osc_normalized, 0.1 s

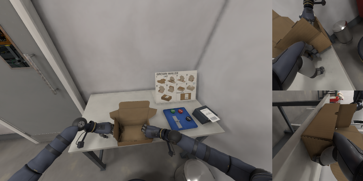R 454 -141 806, 74 3 -67, -2 100 3, 16, tips 11 28 126, 21 57 123, 4 61 124, -13 60 121, -28 61 109. L 436 125 817, 4 -16 -99, -2 99 -16, 37, tips 15 -23 124, 21 -71 126, 4 -77 126, -12 -72 121, -27 -74 109. Base. Camera 133 -11 1456, 76 -11 -64, -14 -99 0

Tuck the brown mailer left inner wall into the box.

[0.000, 0.000, 0.000, 0.000, 0.000, 0.000, 0.98, 0.000, 0.000, 0.000, 0.000, 0.000, 0.000, 0.000, 0.000, 0.000, 0.000, 0.000, 0.000, 0.000, 0.000, 0.000, 0.000, 0.000, 0.000, 0.000, 0.000, 0.000, 0.19, 0.000, 0.000, 0.000, 0.000, 0.000, 0.000, -0.001, 0.012, 0.004, 0.000, 0.000, 0.000, 0.000, 0.000, 0.000, 0.000, 0.000, 0.000]
